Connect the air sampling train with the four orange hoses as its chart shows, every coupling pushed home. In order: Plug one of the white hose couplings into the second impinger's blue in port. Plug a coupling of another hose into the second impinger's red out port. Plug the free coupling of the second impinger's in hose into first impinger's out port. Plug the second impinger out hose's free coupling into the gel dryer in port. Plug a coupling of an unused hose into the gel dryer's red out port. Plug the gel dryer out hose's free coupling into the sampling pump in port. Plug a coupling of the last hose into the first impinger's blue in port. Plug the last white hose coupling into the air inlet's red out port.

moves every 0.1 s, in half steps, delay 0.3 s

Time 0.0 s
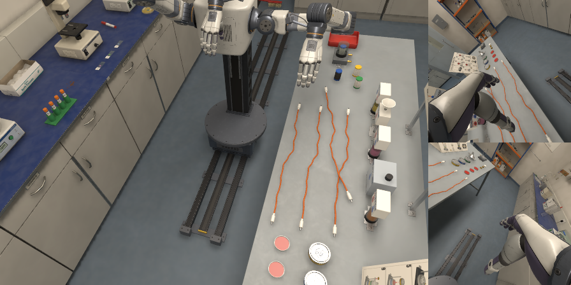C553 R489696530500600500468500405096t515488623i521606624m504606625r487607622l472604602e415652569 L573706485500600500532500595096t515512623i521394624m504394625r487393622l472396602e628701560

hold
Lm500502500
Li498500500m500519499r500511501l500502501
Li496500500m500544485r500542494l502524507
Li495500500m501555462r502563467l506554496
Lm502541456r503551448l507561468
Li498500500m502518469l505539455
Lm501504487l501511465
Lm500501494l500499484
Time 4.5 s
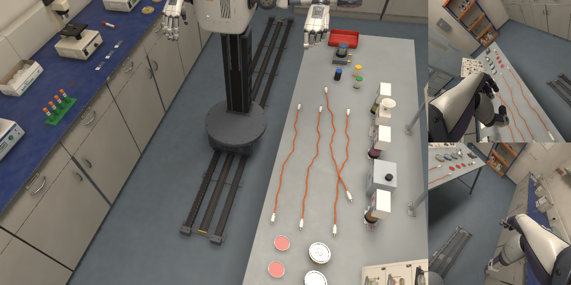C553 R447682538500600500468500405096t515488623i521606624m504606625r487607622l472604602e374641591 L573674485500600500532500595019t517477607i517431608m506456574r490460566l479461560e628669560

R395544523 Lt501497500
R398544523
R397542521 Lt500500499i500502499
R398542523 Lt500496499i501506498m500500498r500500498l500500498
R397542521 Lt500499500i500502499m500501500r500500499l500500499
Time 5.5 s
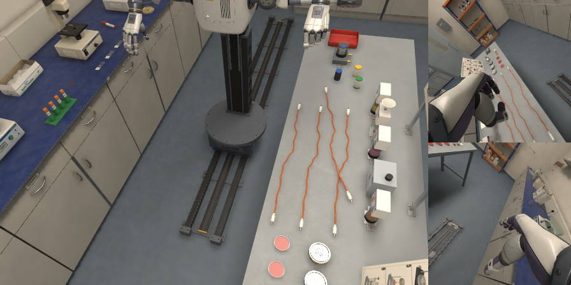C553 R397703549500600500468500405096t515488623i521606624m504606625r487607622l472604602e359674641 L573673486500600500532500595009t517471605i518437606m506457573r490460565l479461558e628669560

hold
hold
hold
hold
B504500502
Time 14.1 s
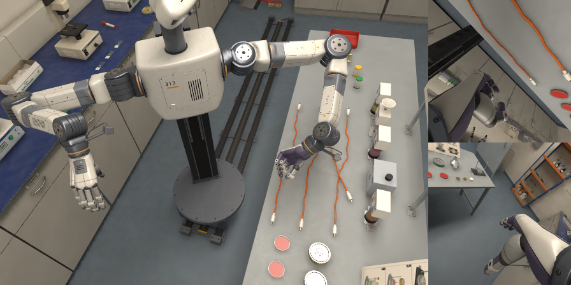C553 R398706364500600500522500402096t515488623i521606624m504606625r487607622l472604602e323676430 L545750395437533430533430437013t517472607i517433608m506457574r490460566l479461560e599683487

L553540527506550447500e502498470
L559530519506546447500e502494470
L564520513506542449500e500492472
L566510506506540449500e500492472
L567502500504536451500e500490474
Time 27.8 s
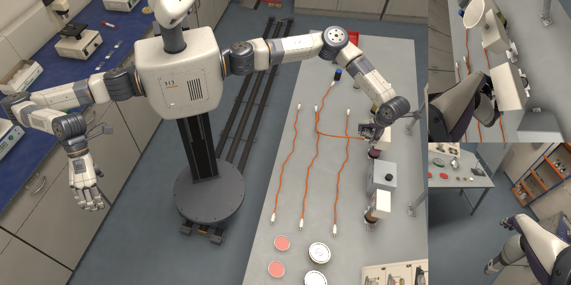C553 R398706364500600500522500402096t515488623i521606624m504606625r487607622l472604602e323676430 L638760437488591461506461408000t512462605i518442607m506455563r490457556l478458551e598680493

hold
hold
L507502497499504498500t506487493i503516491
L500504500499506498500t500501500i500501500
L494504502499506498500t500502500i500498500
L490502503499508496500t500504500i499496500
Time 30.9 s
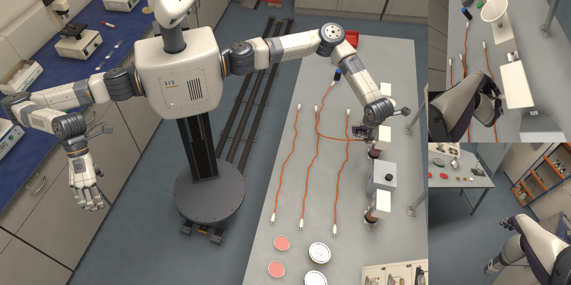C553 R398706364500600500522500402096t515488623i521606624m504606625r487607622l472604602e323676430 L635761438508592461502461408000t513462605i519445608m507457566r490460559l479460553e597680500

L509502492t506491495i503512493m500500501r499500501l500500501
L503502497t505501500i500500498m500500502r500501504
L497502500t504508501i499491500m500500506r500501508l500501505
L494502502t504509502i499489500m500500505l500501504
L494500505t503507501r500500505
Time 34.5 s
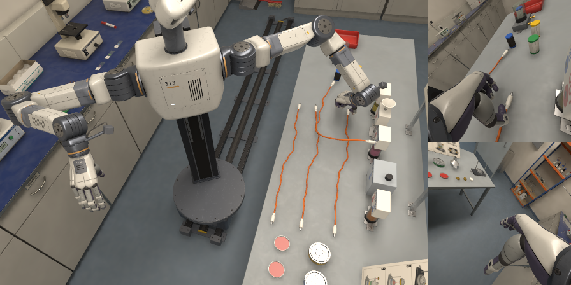C553 R398706364500600500522500402096t515488623i521606624m504606625r487607622l472604602e323676430 L636777503513599507546500411021t517478606i517428608m506456574r490460566l479461559e591681517

L500518500
Li500505500
L500502500t500498500i500505500
L498502501500498500500i500505500
Lt500498500i501505500
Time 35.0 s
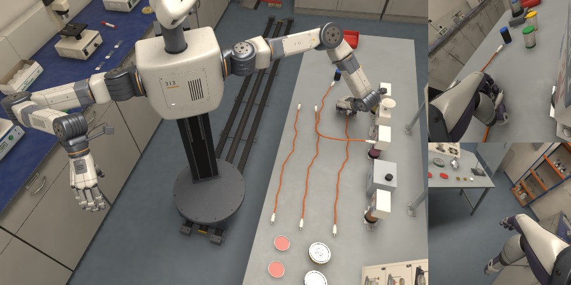C553 R398706364500600500522500402096t515488623i521606624m504606625r487607622l472604602e323676430 L638786504513599507546501411015t517474606i518432608m506456574r490460566l479461559e595680506

Lt500497500i501505500
Lt500496500i500501500e503494495
Lt500498499i500503498
Lt500493497i501508496m501500498r500499498l500500498
Lt501488495i502513493m501500497r500500497
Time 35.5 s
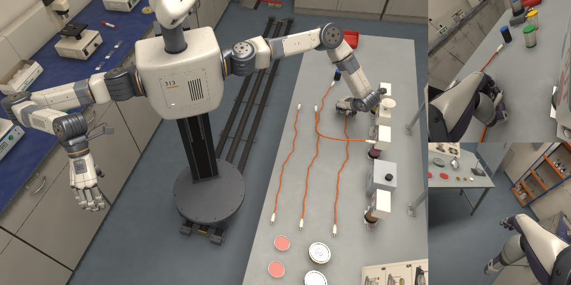C553 R398706364500600500522500402096t515488623i521606624m504606625r487607622l472604602e323676430 L638786504513599508547501412011t518472606i518437608m506457574r490460566l479461559e595680506

Lt501488495i502512494m500500497l501500497e502494493
Lt502488496i502510496m500500497r500500497
Lt501494498i501505499m500500497r500500497l501499498
Lt501496499i501504500m500500497r500500497l500500498
Lm500500497r500500497l500500498
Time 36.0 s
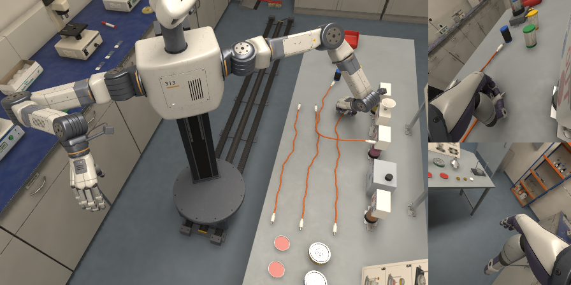C553 R398706364500600500522500402096t515488623i521606624m504606625r487607622l472604602e323675430 L638786504513599508547501412002t517467605i519443605m506457571r490460563l479461557e596679504

Li500505498m500500497l500500498
Lm500500497r500499497l500499498
L502492499
L500478497500502500500m500499498l500499498
L493460495497508500500r499499499
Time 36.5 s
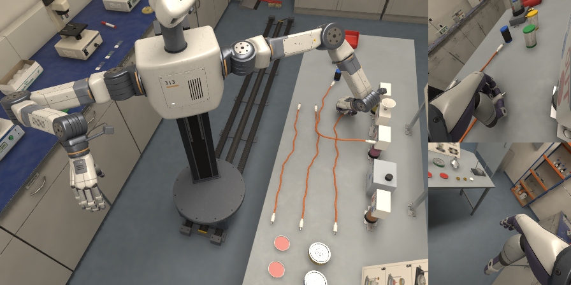C553 R398706364500600500522500402096t515488623i521606624m504606625r487607622l472604602e323675430 L638786504513599508547501412002t518466606i518442607m506456566r490460559l479460554e596679504

Re500502500 L486440488492518496500e473470568
L477430478488528494500t500494497i501508497m500499499r500499499l500499499e463466581
L471432470485534494500e460462575
L467444462485536494500t500492496i502509496r500499499e463474563
L466454458483536495500t501491496i502510495r499499499
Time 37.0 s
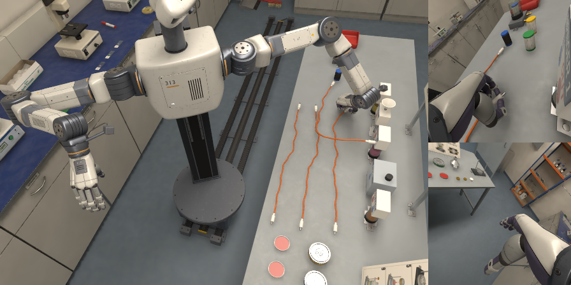C553 R399706364500600500522500402096t515488623i521606624m504606625r487607622l472604602e323675430 L636777502514599503540497408003t518466606i518442607m506455563r490459557l478459551e591674516

L467466455485536497500t501489495i502511494
L468472454483536498500t501490495i502510494
L468478451484536500500t500494497i501506496r500499500
L470480447483536501500
L472486446483536501500e485498520
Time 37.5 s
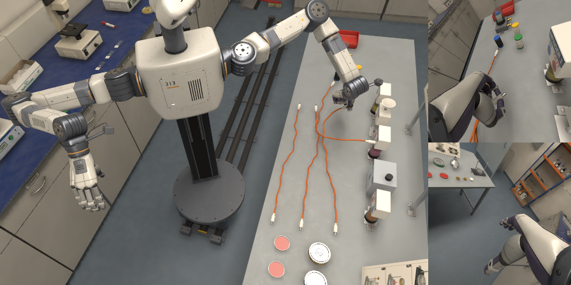C553 R398706364500600500522500402096t515488623i521606624m504606625r487607622l472604602e323676430 L629766493517598487514485402002t518466606i518443608m506455563r490458556l478458551e584669527

L472488443483536501500e488504514
L471490441483536504500e490504513
L468490438483536504500e493502508
L463486432484534505500e500504500
L458482426485532504500e503508497
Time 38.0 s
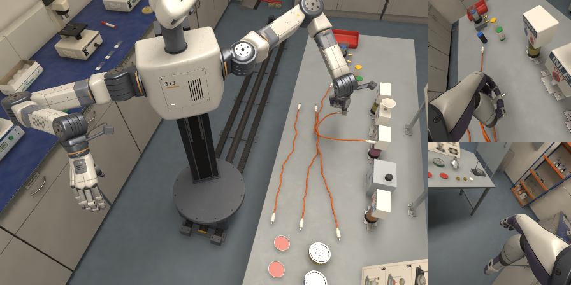C553 R398706364500600500522500402096t515488623i521606624m504606625r487607622l472604602e323676430 L622761479511595470484472405002t517466606i518443608m506455563r490457556l478458551e580668532

L464486426488526504500
L478496438
L492502455
L501506479
L503504495
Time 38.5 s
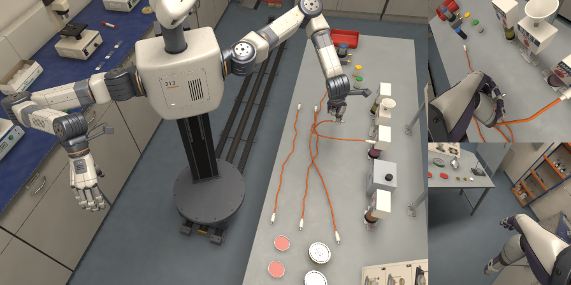C553 R398706364500600500522500402096t515488623i521606624m504606625r487607622l472604602e323676430 L612758461497590457460459418002t517466606i518443608m506455563r490457556l478458551e581669531

hold
hold
hold
hold
L540506486502488509500t502494498i501507497
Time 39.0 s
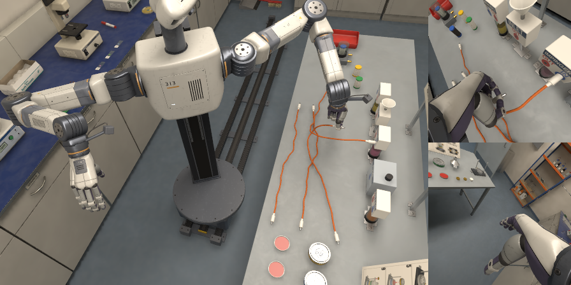C553 R398706364500600500522500402096t515488623i521606624m504606625r487607622l472604602e323676430 L612758456496590456459459419002t517466606i518443608m506455563r490457556l478458551e583670528

L580510475503476513500
L603512466503480513500
L595512468502490506500t502493497i501508496
L572510475t502494497i501507496
L549506484t502493497
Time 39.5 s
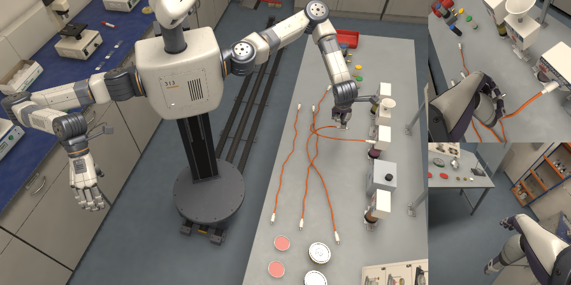C553 R398706364500600500522500402096t515488623i521606624m504606625r487607622l472604602e323676430 L619759454495590457467458416002t517466606i518443608m506455563r490457556l478458551e587671524

L525502493t502491496i502509495
L510500497t501494497i501507496
hold
hold
hold
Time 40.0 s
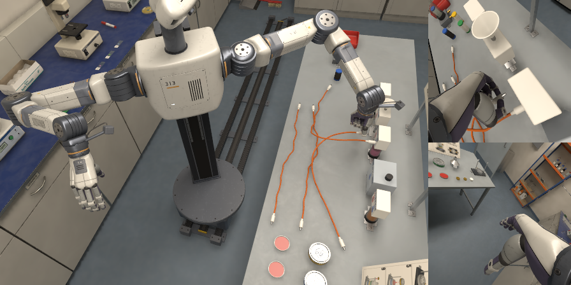C553 R398706364500600500522500402096t515488623i521606624m504606625r487607622l472604602e323676430 L635761449495590457472458414002t518466606i518443608m506455563r490457556l478458551e592674513

hold
hold
L514500499499508496500
L529498495498514494500
L532498492498512494500
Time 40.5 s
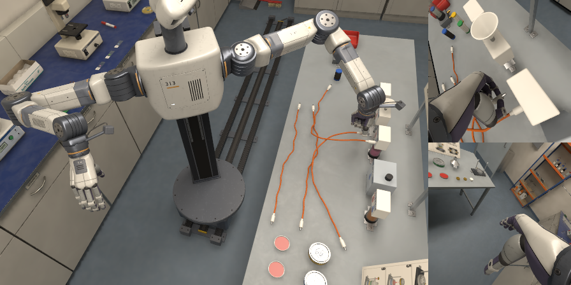C553 R398706364500600500522500402096t515488623i521606624m504606625r487607622l472604602e323676430 L635761449495590457472458414002t518466606i518443608m506455563r490457556l478458551e592674513

L528498490
L521498491
L518498493
Lt502493497
Lt503492496i502509495
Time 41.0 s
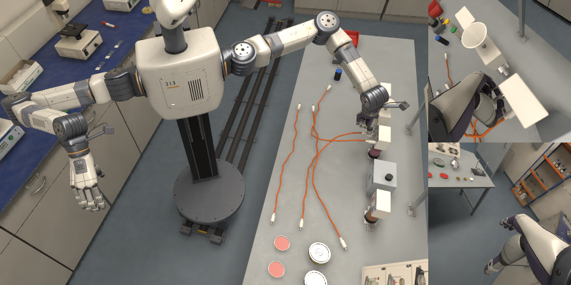C553 R398706364500600500522500402096t515488623i521606624m504606625r487607622l472604602e323676430 L641761447495590457465458416002t518466606i518443608m506455563r490457556l478458551e593675511

Lt503490495i502511494
Lt503489494i502512493
Lt504487494i503513492
Lt504486493i503514491
L509500495500496500500t505479487i505521485m500500501
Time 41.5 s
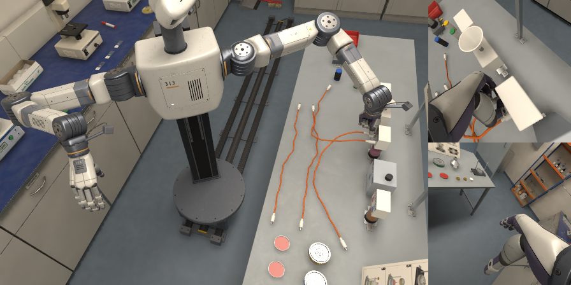C553 R398706364500600500522500402096t515488623i521606624m504606625r487607622l472604602e323676430 L642761447495590457465458416002t517466606i518443608m506455563r490457556l478458551e593675510

L515500493501490504500t505474482i506525480
L518500491502486506500t505473481i506525479
L521498491501484507500t505472481i507526479m500500499
L522498490501484507500i507526478
L526498487501484507500t506473481
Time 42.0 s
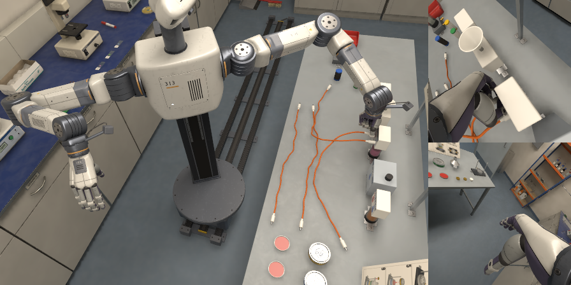C553 R398706364500600500522500402096t515488623i521606624m504606625r487607622l472604602e323676430 L642761447495590457469458415001t517465605i518443608m506455563r490457556l478458551e594676508

L526498487501486504500
hold
hold
hold
L512502498498512494500t505486492i503517490
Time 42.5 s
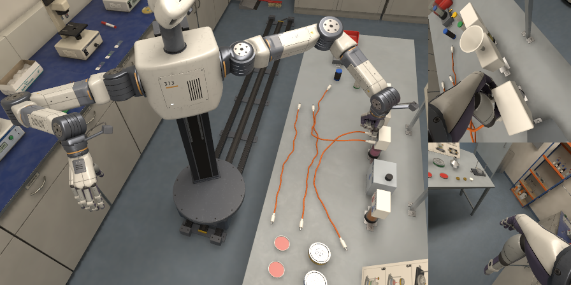C553 R398706364500600500522500402096t515488623i521606624m504606625r487607622l472604602e323676430 L644760446495591458481458411000t512463605i518442609m506455562r490457556l478458551e595677505

L503504503497524490500t500501500i500501500e493498529
L497504505496528488500t500502500i500498500
L492504506497520493500t499504500i499496500
L483504508498502494500t501506501i499494499m500501503r500501502l500501501
L479504509498484494500t503506501m500501506r500500504l501503503
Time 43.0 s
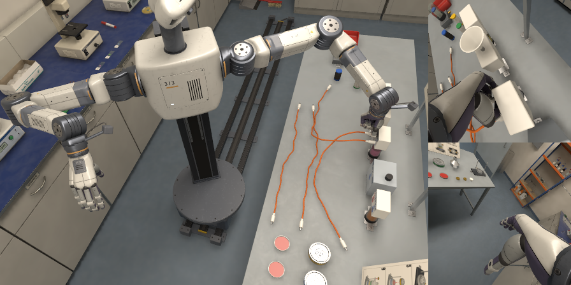C553 R398706364500600500522500402096t515488623i521606624m504606625r487607622l472604602e323676430 L644760446496590457472458414002t512464606i518441609m506455562r490457556l478458551e594676509

L478502508498472494500t505504500i500498499r500501505l500501504
L478502505499468496500t504500500i500501500m500500506r500503505l500501503
L478502505503466503500t502498500i500502500m500500506r500503504l501501505
L478504505503466510500t501495500i501505500m500501506r500501505l501501505
L483502504503470513500i501506500
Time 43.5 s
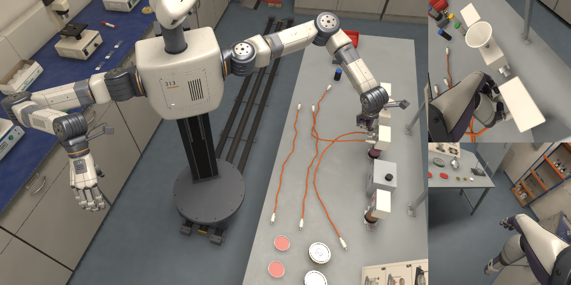C553 R398706364500600500522500402096t515488623i521606624m504606625r487607622l472604602e323676430 L640761448504589456476458413011t516471606i518435608m506456568r490458560l478460554e593675512

L487502503503480510500t500497500i501506500
L494500502502490506500t500503500i500506500
Li500506500
Lt500503500i501506499
L502500499t500497499i500502498m500500499
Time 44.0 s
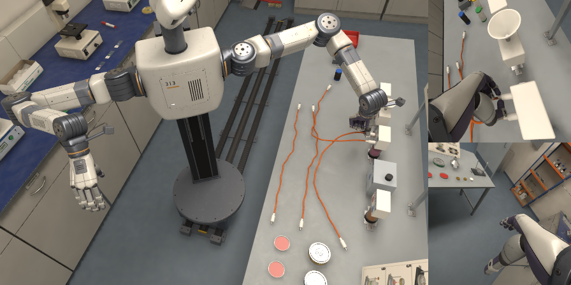C553 R398706364500600500522500402096t515488623i521606624m504606625r487607622l472604602e323676430 L636762449508591459499459409003t518467606i519442608m506457575r490460566l479461559e594676510

L506498495t501490497i502506495m500500498r500500498l500500498
L512498493t502485493i503511492m500500497r500500497
L515496490t502483491i503515490m500500497l501500497
L520496489m500500497r500500497
L526498487m500500497r500500497l501499498
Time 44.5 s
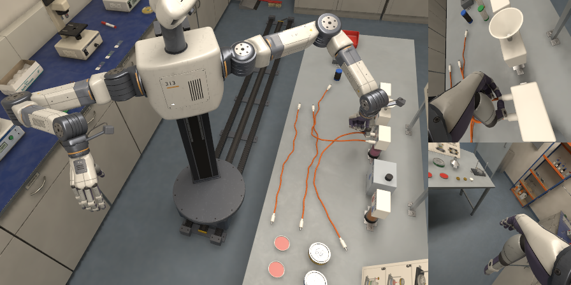C553 R398706364500600500522500402096t515488623i521606624m504606625r487607622l472604602e323676430 L636762449508591459500459409000t517467606i519447607m507457574r490460566l479461559e594676509

L529500485i503516490m500500497l501500498
L529498485t505487494m500500497r500500497l500500498
L529496485m500500497l500500498
L527496486t506487494i504518489m500500497r500499497l500500498
hold
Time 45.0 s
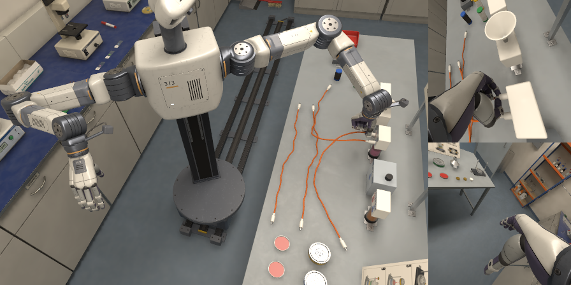C553 R398706364500600500522500402096t515488623i521606624m504606625r487607622l472604602e323676430 L638761447508591460501460408000t514462603i519446608m507457568r490460561l479460555e595676506

Li504520487m500499497r500499498l500499498
hold
hold
Lt507487493m500499499r500499499l500499499
L521498488t507489494i504518488m500499500r500499500l500499500
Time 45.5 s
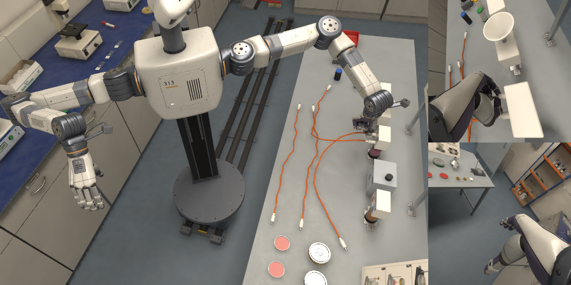C553 R397706364500600500522500402096t515488623i521606624m504606625r487607622l472604602e323676430 L639761447508591460501460408000t513460604i518445609m507456564r490459557l479460552e595677506

L513500494t506498499i502507493m500501505r500500503l500501501
L506500498t505507502i500495497m499499507r500502508l501502506
L500500503t504511502i499491498m499501509l500502505
L497500505t505512503i499490500m500502505l500501503
L491502508t503508501i499493500m500501504r500500502l500500502
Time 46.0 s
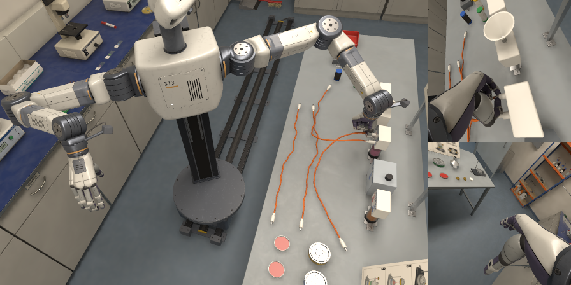C553 R398706364500600500522500402096t515488623i521606624m504606625r487607622l472604602e323676430 L638761447508591460501460409000t513461604i519444609m507456566r490459558l478459552e595676506

L489494509t500504500m500500502r500500502
L493480516t499501500
L493472539503496500500l500500502e484498541
L487472570506492501500t500499500i500501500
L482484596510488500500
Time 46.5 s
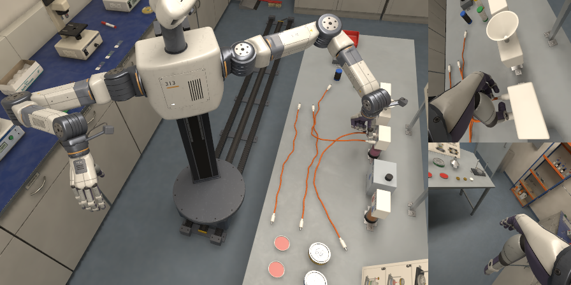C553 R398706364500600500522500402096t515488623i521606624m504606625r487607622l472604602e323676430 L637761448508591459500459409014t518474606i517433607m506457574r490460566l478461558e594676509

L478500610513486500500
L478514613516482500500e467482555
L478522613517480502500e469488548
L479520614518478503500
L480516616518476503500
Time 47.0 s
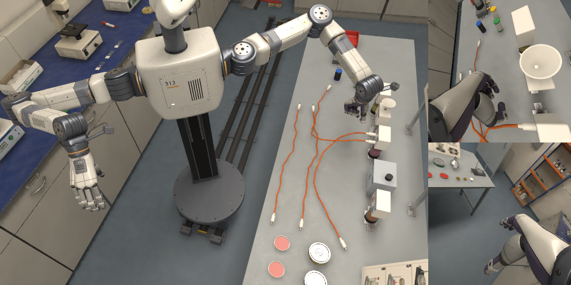C553 R398706364500600500522500402096t515488623i521606624m504606625r487607622l472604602e323676430 L633757471512594468510467406013t517473606i517433607m506457574r490460566l478461559e586672524

L479512617520476502500
L479510617521476504500e476480527
L477510616519478505500e476488527
L479510614518478506500e474492528
L480514616517478505500
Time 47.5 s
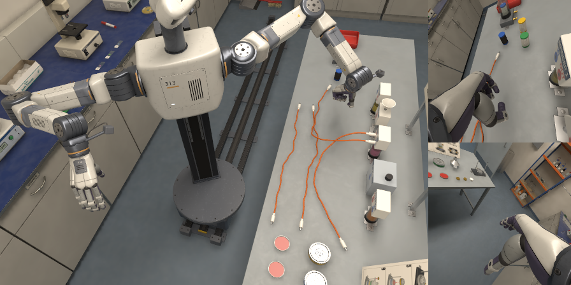C553 R398706364500600500522500402096t515488623i521606624m504606625r487607622l472604602e323676430 L628762500514598486529482406013t517473606i517434607m506457574r490460566l478461559e580667532

L479516614515480506500
L479524614514482504500e484494515
L479532612511486504500e484506518
L483542593507492502500
L489546566504496502500
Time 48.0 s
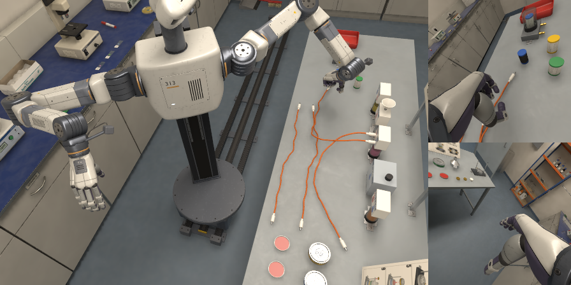C553 R398706364500600500522500402096t515488623i521606624m504606625r487607622l472604602e323676430 L623765526512599500544495410013t517473606i517434607m506457574r490460566l478461559e575665537

L493540536
L498524514
L500510503
hold
hold
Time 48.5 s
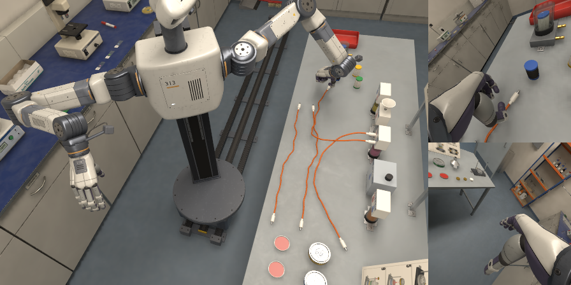C553 R398706364500600500522500402096t515488623i521606624m504606625r487607622l472604602e323676430 L620775544510599505549499413013t517473606i517434607m506457574r490460566l478461559e574668539

hold
hold
L504504502
L509508505
L518516509
L521526514
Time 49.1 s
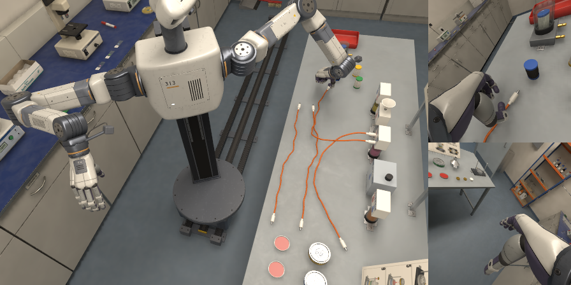C553 R398706364500600500522500402096t515488623i521606624m504606625r487607622l472604602e323676430 L620775544510599505549499413013t517473606i517434607m506457574r490460566l478461559e574668539

L520538512e517534486
L516542510501498502500
L509538505
L505530503t500496500i500504501
L500518500
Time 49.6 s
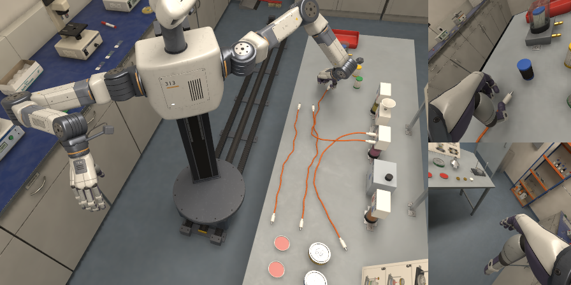C553 R398706364500600500522500402096t515488623i521606624m504606625r487607622l472604602e323676430 L623780546510599505549500413013t517473606i517434607m506457574r490460566l478461559e577672536

Lt500496500i501505500
Li501505500
Lt500498500i501505500
Lt500501500i500501500
Lt500497497i500504497m500500499r500499499l501500499
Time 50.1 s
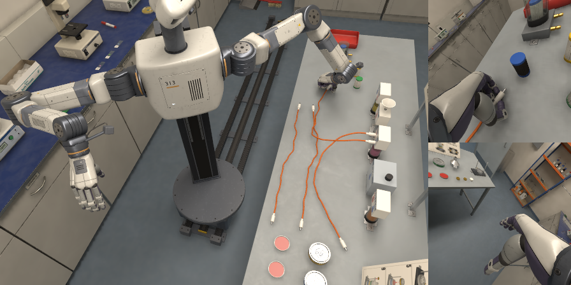C553 R398706364500600500522500402096t515488623i521606624m504606625r487607622l472604602e323675430 L624786547509599505550500413007t518469606i518438608m506457574r490460566l478461559e580677534

Lt501490495i501509494m500500497r500500497l501500497
L500502500t502486493i503513492
Li502511494m500500497r500500497
Lt502487494i501513494m500500497r500500497l501500498
Lt502487494m500500497l501499498
